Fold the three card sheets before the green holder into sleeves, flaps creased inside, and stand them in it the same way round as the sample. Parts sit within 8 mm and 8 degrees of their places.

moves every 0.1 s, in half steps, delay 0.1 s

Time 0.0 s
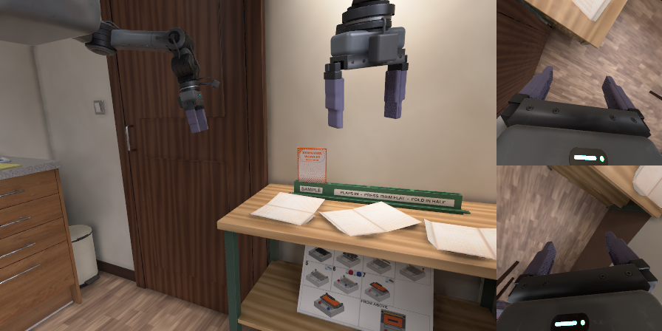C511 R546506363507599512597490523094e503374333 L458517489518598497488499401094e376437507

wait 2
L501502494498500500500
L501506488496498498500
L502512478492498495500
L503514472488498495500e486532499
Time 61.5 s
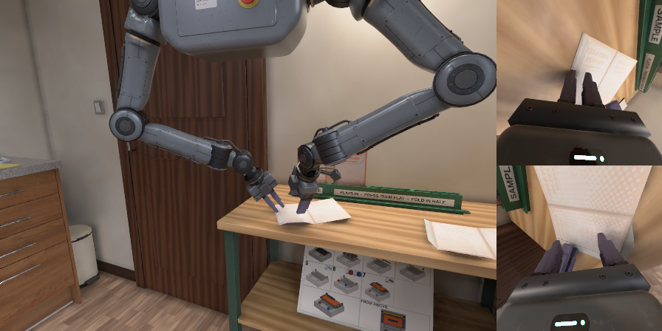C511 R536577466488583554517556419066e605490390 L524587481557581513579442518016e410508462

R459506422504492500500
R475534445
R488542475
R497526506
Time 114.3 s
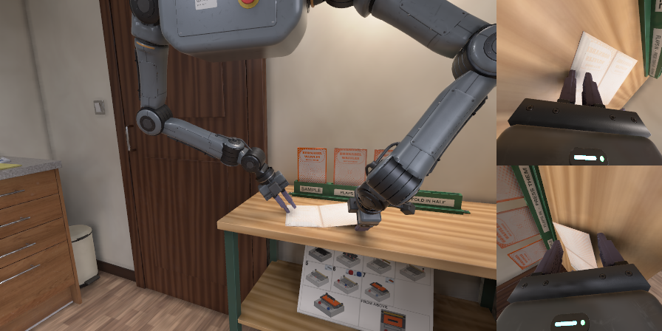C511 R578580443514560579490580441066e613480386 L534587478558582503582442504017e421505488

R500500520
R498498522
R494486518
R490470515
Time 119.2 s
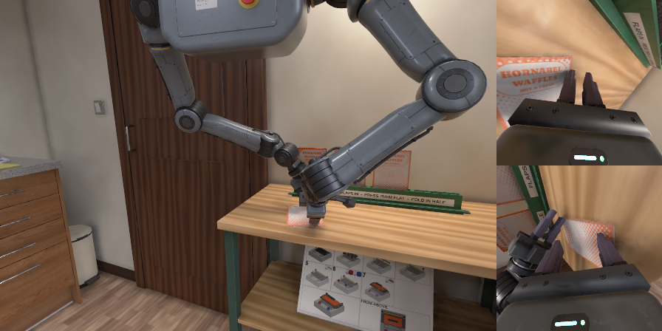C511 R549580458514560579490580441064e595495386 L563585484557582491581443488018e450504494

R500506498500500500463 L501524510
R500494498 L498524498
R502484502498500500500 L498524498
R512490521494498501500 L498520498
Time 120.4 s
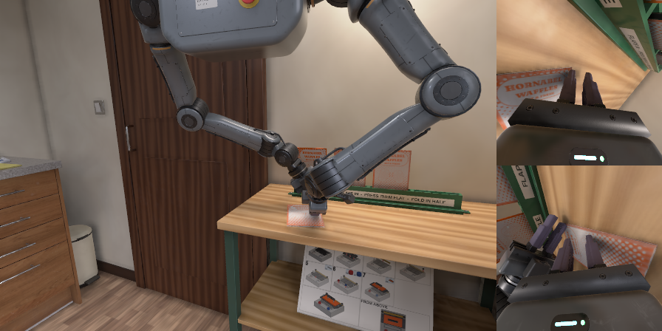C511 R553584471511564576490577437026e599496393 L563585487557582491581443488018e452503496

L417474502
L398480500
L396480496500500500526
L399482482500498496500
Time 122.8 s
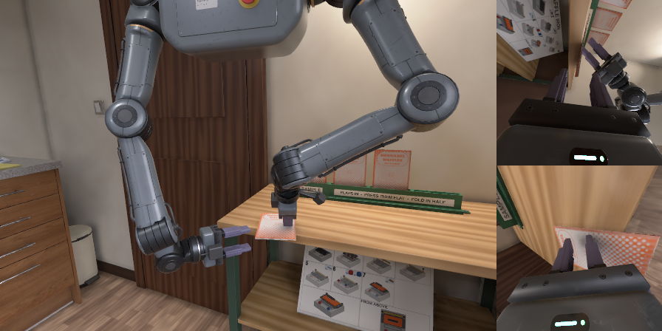C511 R527585452509580559488560421026e584500386 L497589430593500537500400500044e425505425

L494504501500500500500
hold
L498500498
hold
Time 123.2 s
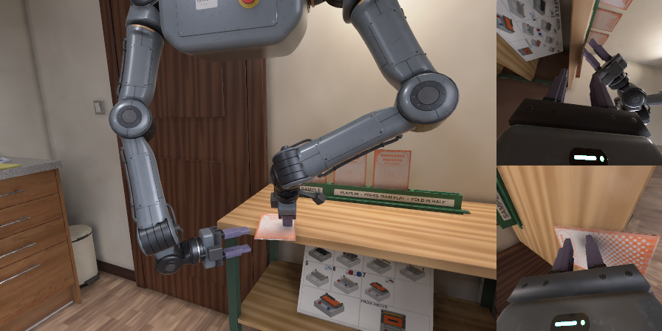C511 R527585452510580559488560421026e583500386 L497589430593500537500400500044e427506425

hold
L494500497
hold
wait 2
L514500505
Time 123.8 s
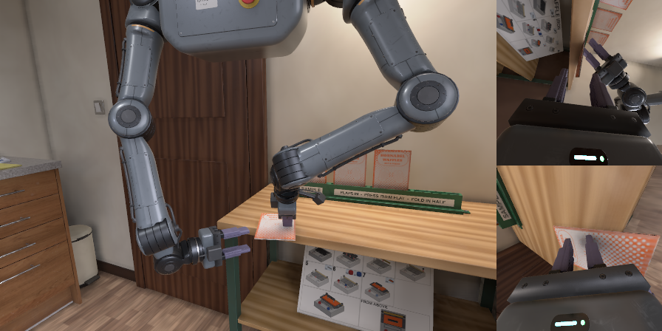C511 R527585452509580559488560421026e583500386 L496589430593500536500400500044e427506425

L531500511500500500480
L548500519
L556498524502502502500
L556500524
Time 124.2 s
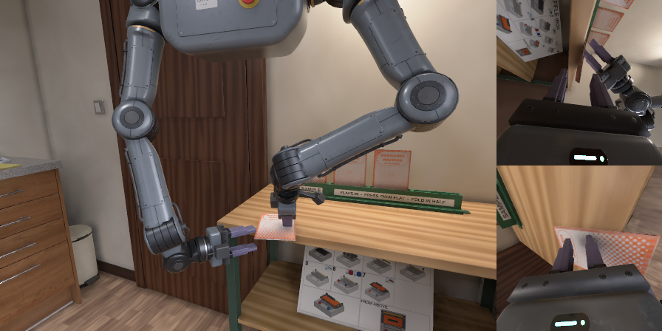C511 R527585452509580559488560421026e583500386 L503589433593500537500400500040e430507427

L548502519
L535500509
R497506494498498500518 L518500506500500500476
R505484488
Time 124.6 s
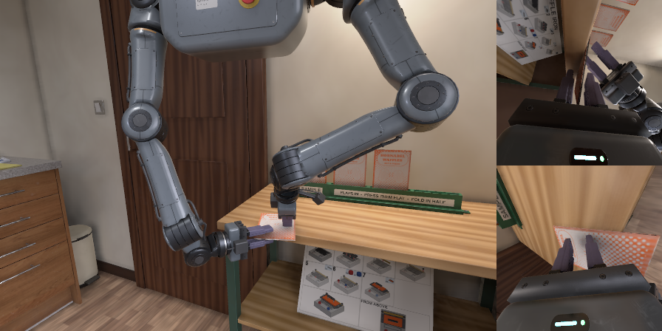C511 R527585452509580559488560421026e583500386 L514589437593500536500400499024e433508430

R518458484498500502500
R530444485497500510500 L500500498
R535444489494500518500e580456500
R535454493491500525500
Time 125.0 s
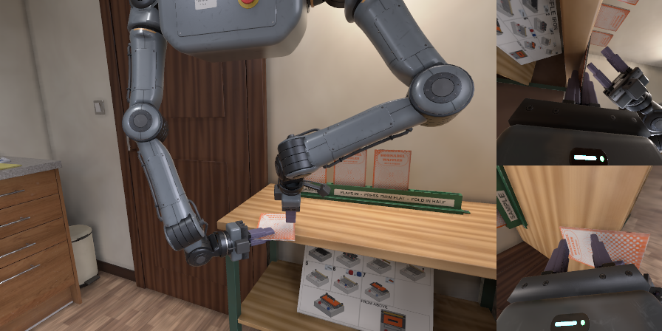C511 R530578449507582557486558420044e590496383 L514589437593500536500400500007e434508430

R531464495491500533500 L500498500
R529470495490500537500 L500486500
R531470495490500537500 L500470500
R530468497490500537500 L500462500506506501500
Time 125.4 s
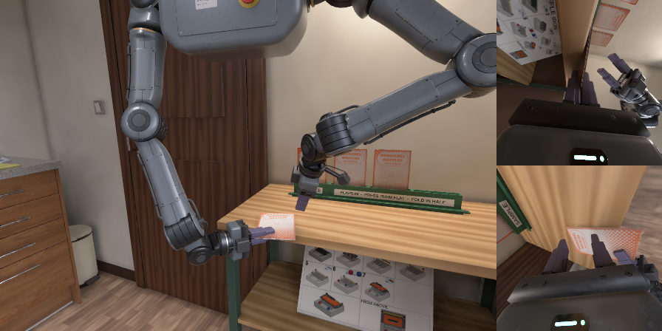C511 R538569448488585552474547416044e612482387 L515588437593500536501400499007e432508430

R530468499490500537500 L500460500514514503500
R530470503488500537500 L504456504520520506500
R529472507488500537500 L505454509523524506500
R529474511490498537500 L507462515525526507500
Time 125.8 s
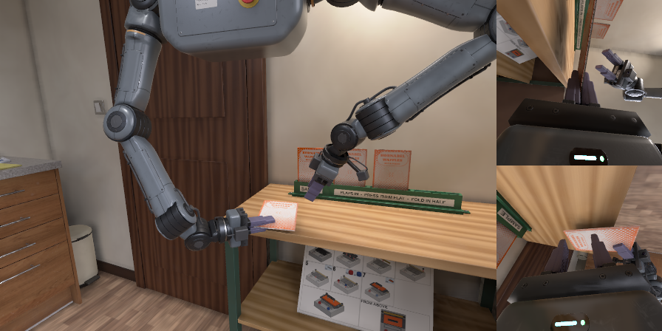C511 R544562448465582545463532413044e629463394 L515579438596501527503401491007e417508440

R529476513490498537500 L508472519525526507500
R529478515488500537500 L510478525525526509500
R526478519488500537500 L511482529525526509500
R526480525488500537500 L511484535525528507500
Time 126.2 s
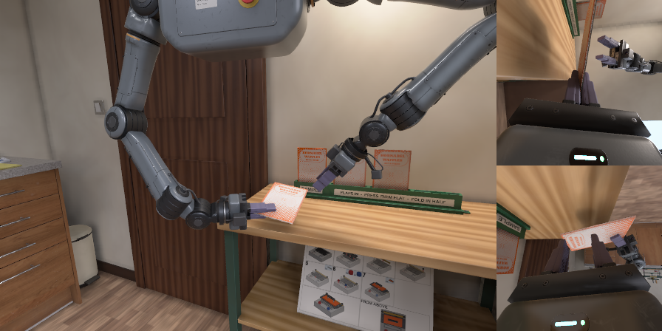C511 R551556450443573538457513411044e635450399 L517572442600503509506405471007e408507461

R526482527490500537500 L512484537525528507500
R525482531491500535500 L512484539525526509500
R523482532491500535500 L512486539523526508500
R525484537490500537500 L512486539523526508500
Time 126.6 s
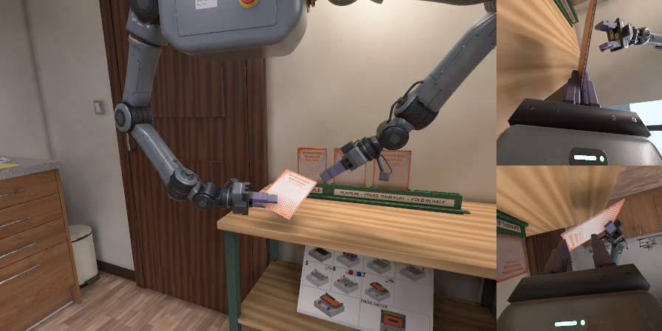C511 R556552456425558533456494411044e636448401 L519568450599510490504413452007e406503482

R524484539488500537500 L512484539525526509500
R524484539489500535500 L512484539525526509500
R526484539491500535500 L512486541525526509500
R527484537491500535500 L510486541525526507500
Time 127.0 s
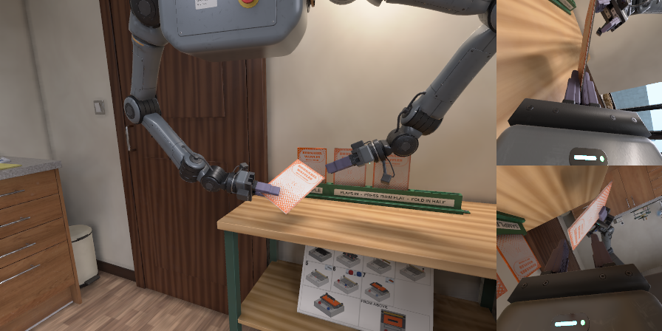C511 R562548464412538529460474412044e636453404 L522565458594520473498423436007e408495499

R523484532491500533500 L510486539525526507500
R518488526493500525500 L510486539523526508500
R512492519496500516500 L510486541523526508500
R507496509497500508500 L512486541525526509500
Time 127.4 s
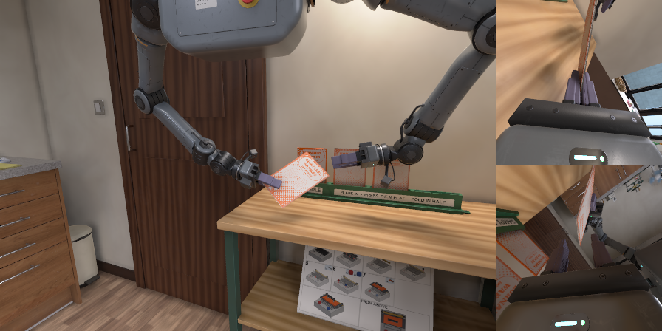C511 R567545471405518527468460414044e633461409 L524562467586532460488436424007e412486514

L510486541525526509500
L508486539523524508500
L508488539521522508500
L507490531518518506500
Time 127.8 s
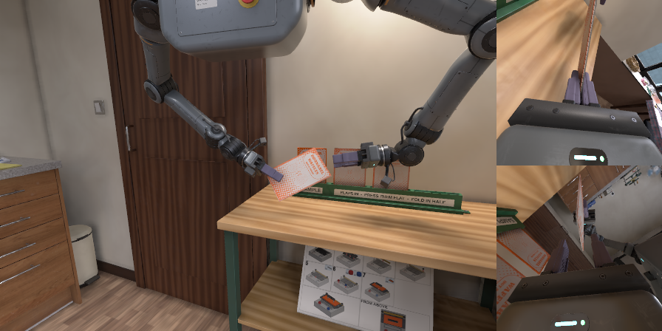C511 R568545473405515527469457415044e633463410 L526559476575545452476451416007e418476525

R500500500 L506494519512512503500
L501498508506506503500
L500500502
hold
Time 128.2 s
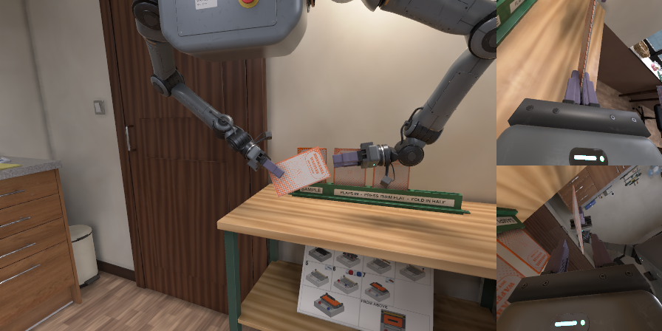C511 R568545472405515527469457415044e633463410 L527557481569552450469458415007e423471530

hold
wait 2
R498500502 L502500502
L504500502
R498500502
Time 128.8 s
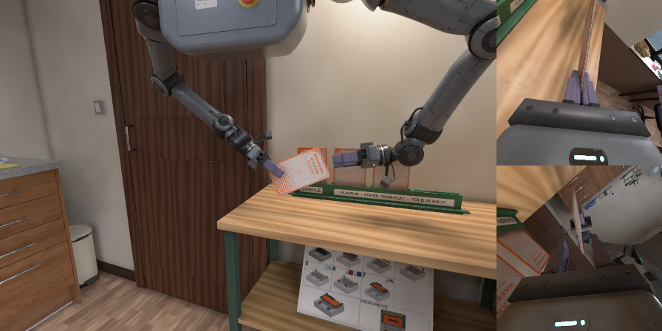C511 R568545473405515527469457415044e633463410 L527557481569552450470458415007e423471530

hold
hold
hold
R487504505
R471506509500502502480
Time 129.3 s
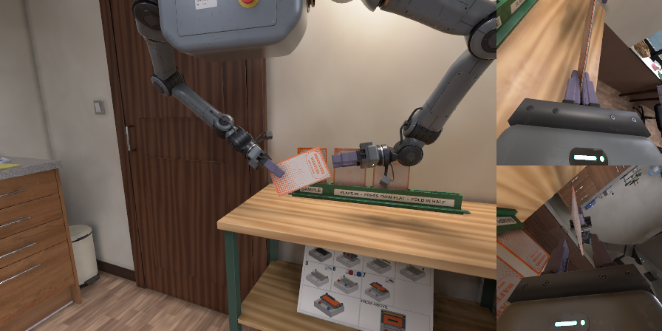C511 R567545473405515527469457415044e633463410 L528557481569552450470458415007e423471530

R454508516
R444510517
R444510517
R452508515
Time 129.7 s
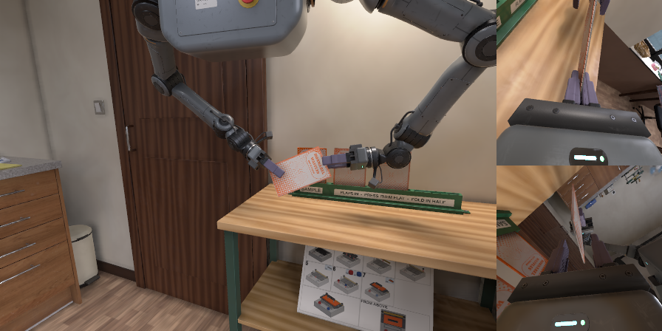C511 R558546476405514528469457415044e631468411 L528557481569552450470458415007e423471530

R469504509
R482502504
hold
R498500502
